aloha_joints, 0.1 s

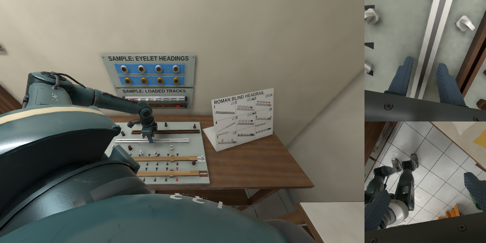R joints 167 73 -123 120 -50 116 -130, 267 -329 491, 0 0 -100, 0 -100 0, 110. L joints 91 85 -128 100 83 -53 -32, 328 485 56, 0 0 -100, 76 65 0, 36. Torso joints 482. Base. Head 40 43. Camera 93 53 616, 56 47 -68, 64 -77 0
[1.587, 1.479, -2.240, 1.740, 1.442, -0.930, -0.554, 0.32, 2.919, 1.274, -2.149, 2.093, -0.880, 2.021, -2.274, 1.00, 0.482, 0.000, 0.000, 0.000, 0.697, 0.749]

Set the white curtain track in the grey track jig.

[1.469, 1.452, -2.166, 1.709, 1.437, -0.884, -0.549, 0.32, 2.919, 1.275, -2.149, 2.094, -0.880, 2.021, -2.273, 1.00, 0.483, 0.000, 0.000, 0.000, 0.695, 0.748]
